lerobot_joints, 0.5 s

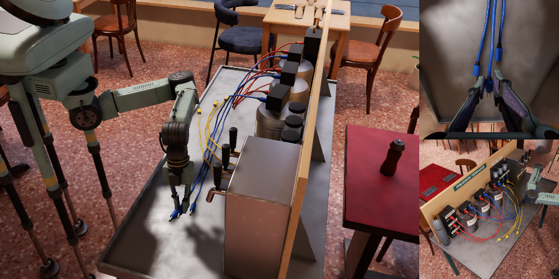R joints -38 96 79 114 -98 -86 7, 661 -194 63, 9 -18 -98, 99 10 7, 15. Torso joints 570. Base. Camera 978 -901 922, -24 75 -62, 95 30 0
{"j1.pos": -37.9, "j2.pos": 96.4, "j3.pos": 79.4, "j4.pos": 114.4, "j5.pos": -97.5, "j6.pos": -85.5, "j7.pos": 7.1, "grip.pos": 13, "t1.pos": 569.8, "forward.pos": 0.0, "left.pos": 0.0, "turn_left.pos": 0.0}

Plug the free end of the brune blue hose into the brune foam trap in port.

{"j1.pos": -48.8, "j2.pos": 101.5, "j3.pos": 76.4, "j4.pos": 111.5, "j5.pos": -98.4, "j6.pos": -88.6, "j7.pos": -12.1, "grip.pos": 0, "t1.pos": 570.0, "forward.pos": 0.0, "left.pos": 0.0, "turn_left.pos": 0.0}
